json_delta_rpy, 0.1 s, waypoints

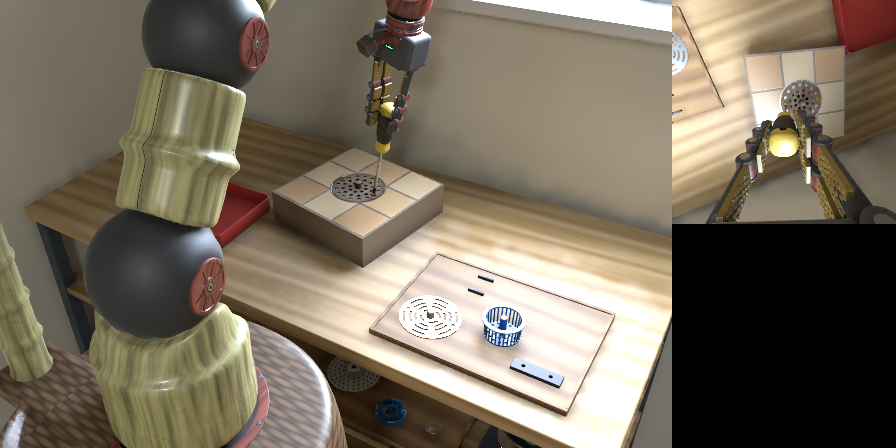R 716 163 256, 1 19 -98, 22 96 18, 31. Base. Camera -290 -450 849, 66 48 -57, 57 -82 -3

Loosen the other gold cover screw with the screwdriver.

{"arm": {"position": {"x": 10.2, "y": 10.6, "z": -2.0}, "rotation": {"roll": -3.8, "pitch": 0.5, "yaw": 16.9}, "grip": 0.16}, "base": {"forward": 0.9, "left": 0.5, "turn_left": 0.0}}
